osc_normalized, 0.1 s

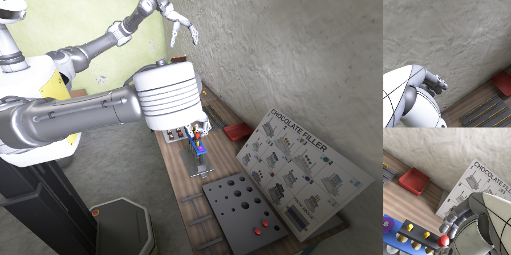R 580 -112 198, 0 -2 -100, 99 -13 0, 24, tips 15 30 134, 26 70 135, 7 71 135, -11 44 67. L 656 251 472, 0 0 -100, -100 0 0, 104, tips 9 10 133, 25 -112 135, 6 -113 135, -11 -113 131. Base. Camera 371 -698 697, 24 76 -60, 94 -33 -4

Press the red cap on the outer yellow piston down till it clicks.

[0.000, 0.000, 0.019, 0.000, 0.000, 0.000, 0.56, 0.000, 0.000, 0.000, 0.000, 0.000, 0.000, 0.000, 0.000, 0.000, 0.000, 0.000, 0.000, 0.000, 0.000, 0.000, 0.000, 0.000, 0.000, -1.00, 0.000, 0.000, 0.000, 0.000, 0.000, 0.000, 0.000, 0.000, 0.000, 0.000, 0.000, 0.000, 0.000, 0.000, 0.000]
